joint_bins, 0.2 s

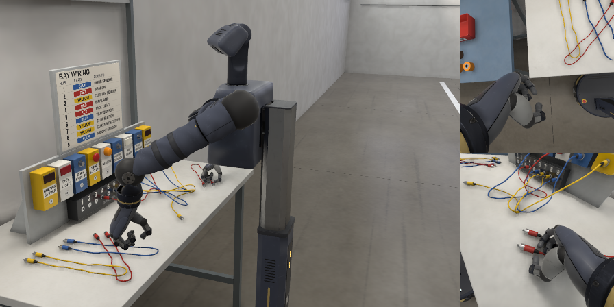R joints -15 43 22 70 92 -82 -60, 313 -476 -2, -24 41 -88, 86 50 0, 10, tips 18 29 106, 18 65 108, 7 44 74, -10 40 66, -21 39 59. L joints 60 132 -92 116 106 -53 7, 147 544 209, -42 -35 -84, -77 -36 53, 11, tips 17 -29 107, 18 -65 107, 7 -44 74, -10 -41 66, -21 -39 59. Torso joints 831. Base. Camera -420 1534 803, 29 -91 -29, -95 -31 2

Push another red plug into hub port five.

130 128 126 125 127 127 124 28 128 128 128 128 128 128 128 128 128 128 128 128 128 128 128 128 128 128 128 128 128 128 28 128 128 128 128 128 128 128 128 128 128 128 128 128 128 128 128 128 128 128
